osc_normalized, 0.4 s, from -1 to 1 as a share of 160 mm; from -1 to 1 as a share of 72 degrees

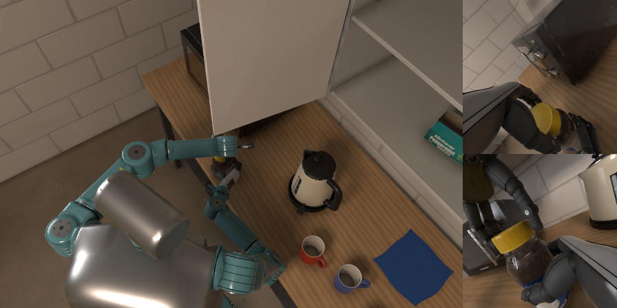R 539 -68 948, 76 55 -34, 58 -81 0, 64, tips 15 7 125, 22 86 125, 4 87 125. L 540 -71 1040, 0 -1 -100, -81 -58 1, 77, tips 15 -1 124, 21 -92 125, 4 -93 125. Camera -228 -322 2346, 50 14 -86, 22 -98 -3

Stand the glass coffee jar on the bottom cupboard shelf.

[0.000, -0.001, 0.000, 0.000, 0.000, 0.000, -0.01, 0.000, 0.000, 0.000, 0.000, 0.000, 0.000, 0.000, 0.000, 0.000, -0.005, -0.002, 0.000, -0.001, 0.003, 0.090, -0.59, 0.000, 0.000, 0.000, 0.000, 0.000, 0.000, 0.000, 0.000, 0.000]
